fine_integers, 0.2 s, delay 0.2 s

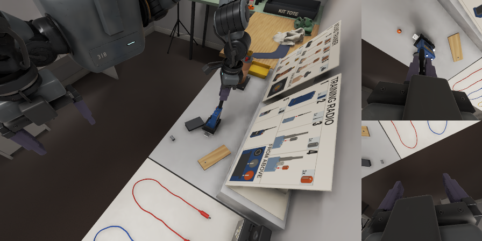R 410 -307 385, 0 0 -100, 0 -100 0, 94. L 499 197 207, 0 0 -100, 66 -75 0, 16. Base. Camera 717 -268 673, -43 43 -80, 71 71 0
41046,-30708,38542,-31416,2,1,9400,49872,19672,20669,-29362,-11118,-42,1622,0,0,0

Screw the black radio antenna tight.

41042,-30706,38535,-31417,3,0,9400,49836,19697,20686,-27966,-14241,-30,1621,4,6,1
